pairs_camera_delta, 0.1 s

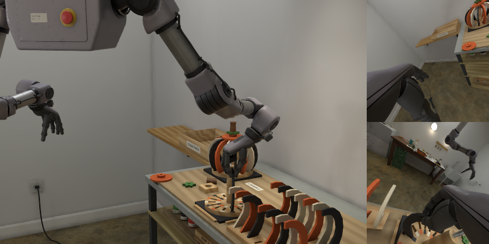R 174 180 1603, -8 98 16, -99 -6 -9, 1, tips 15 38 124, 21 56 125, 5 54 125, -12 43 55, -28 40 51. L -524 52 1826, 0 98 21, -29 21 -93, 96, tips 15 12 123, 26 -105 124, 5 -106 125, -16 -106 122, -40 -102 103. Base. Camera 697, 0 -98 -21

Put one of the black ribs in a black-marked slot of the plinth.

R: position x=+0 y=+4 z=+1 rotation rx=+0.0 ry=+0.0 rz=-0.1 grip=-1 thumb thumb_x=+2 thumb_y=+28 thumb_z=-13 index index_x=-1 index_y=-15 index_z=-7 middle middle_x=+0 middle_y=-17 middle_z=-10 ring ring_x=+0 ring_y=+0 ring_z=+0 little little_x=+0 little_y=+0 little_z=+0 | L: position x=+0 y=+0 z=+0 | base forward=+0 left=+0 turn_left=+0.0
